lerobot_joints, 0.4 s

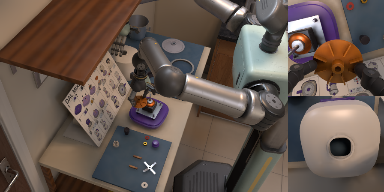R joints 110 30 -135 58 -69 32 39, 666 -380 183, 0 0 -100, 20 98 0, 126, tips 0 -98 129, 23 96 133, 0 96 132, -23 97 132. L joints 110 10 -111 93 -71 19 48, 525 10 193, 0 0 -100, 57 82 0, 53, tips 0 36 145, 23 -78 145, 0 -35 146, -23 -78 145. Torso joints 811. Base. Camera 427 989 1291, 5 -67 -74, -99 -13 5
{"right_j1.pos": 110.0, "right_j2.pos": 30.0, "right_j3.pos": -134.6, "right_j4.pos": 58.1, "right_j5.pos": -68.8, "right_j6.pos": 32.0, "right_j7.pos": 38.8, "right_grip.pos": 100, "right_thumb_x.pos": 0.0, "right_thumb_y.pos": -97.5, "right_thumb_z.pos": 129.5, "right_index_x.pos": 23.0, "right_index_y.pos": 95.6, "right_index_z.pos": 132.7, "right_middle_x.pos": 0.0, "right_middle_y.pos": 96.1, "right_middle_z.pos": 132.5, "right_ring_x.pos": -23.0, "right_ring_y.pos": 97.1, "right_ring_z.pos": 132.4, "left_j1.pos": 110.5, "left_j2.pos": 9.5, "left_j3.pos": -111.5, "left_j4.pos": 92.7, "left_j5.pos": -70.8, "left_j6.pos": 19.0, "left_j7.pos": 47.8, "left_grip.pos": 42, "left_thumb_x.pos": 0.0, "left_thumb_y.pos": 36.0, "left_thumb_z.pos": 144.8, "left_index_x.pos": 23.0, "left_index_y.pos": -78.3, "left_index_z.pos": 145.1, "left_middle_x.pos": 0.0, "left_middle_y.pos": -34.9, "left_middle_z.pos": 146.1, "left_ring_x.pos": -23.0, "left_ring_y.pos": -78.3, "left_ring_z.pos": 144.8, "t1.pos": 811.2, "forward.pos": 0.0, "left.pos": 0.0, "turn_left.pos": 0.0}

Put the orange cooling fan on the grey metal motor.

{"right_j1.pos": 110.0, "right_j2.pos": 29.8, "right_j3.pos": -134.6, "right_j4.pos": 58.1, "right_j5.pos": -68.8, "right_j6.pos": 32.0, "right_j7.pos": 38.9, "right_grip.pos": 100, "right_thumb_x.pos": 0.0, "right_thumb_y.pos": -98.1, "right_thumb_z.pos": 129.3, "right_index_x.pos": 23.0, "right_index_y.pos": 96.3, "right_index_z.pos": 131.8, "right_middle_x.pos": 0.0, "right_middle_y.pos": 96.7, "right_middle_z.pos": 131.5, "right_ring_x.pos": -23.0, "right_ring_y.pos": 96.9, "right_ring_z.pos": 132.5, "left_j1.pos": 111.5, "left_j2.pos": 2.6, "left_j3.pos": -113.1, "left_j4.pos": 89.5, "left_j5.pos": -67.8, "left_j6.pos": 21.3, "left_j7.pos": 52.4, "left_grip.pos": 31, "left_thumb_x.pos": 0.0, "left_thumb_y.pos": 28.4, "left_thumb_z.pos": 143.7, "left_index_x.pos": 23.0, "left_index_y.pos": -78.6, "left_index_z.pos": 145.0, "left_middle_x.pos": 0.0, "left_middle_y.pos": -23.7, "left_middle_z.pos": 144.2, "left_ring_x.pos": -23.0, "left_ring_y.pos": -78.4, "left_ring_z.pos": 144.7, "t1.pos": 811.7, "forward.pos": 0.0, "left.pos": 0.0, "turn_left.pos": 0.0}
